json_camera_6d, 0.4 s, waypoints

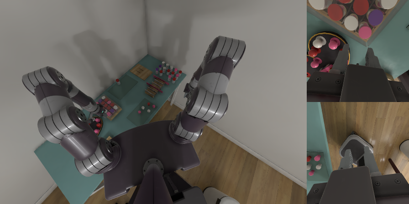R 263 -41 784, 0 45 89, 92 35 -18, 28. L -400 106 812, -1 45 89, 97 23 -11, 40. Base. Head -17 63. Camera 885, 0 -45 -89
{"right": {"position": [0.263, -0.041, 0.784], "rotation": [0.389, -0.821, 0.418, 0.921, 0.346, -0.177], "gripper": 0.028}, "left": {"position": [-0.400, 0.106, 0.812], "rotation": [0.257, -0.861, 0.440, 0.966, 0.232, -0.110], "gripper": 0.040}, "base": [0.000, 0.000, 0.000], "head": [-0.302, 1.101]}

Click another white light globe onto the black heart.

{"right": {"position": [0.263, -0.041, 0.785], "rotation": [0.389, -0.820, 0.420, 0.921, 0.347, -0.176], "gripper": 0.028}, "left": {"position": [-0.251, 0.060, 0.835], "rotation": [0.269, -0.861, 0.431, 0.963, 0.240, -0.123], "gripper": 0.040}, "base": [0.000, 0.000, 0.000], "head": [-0.302, 1.101]}
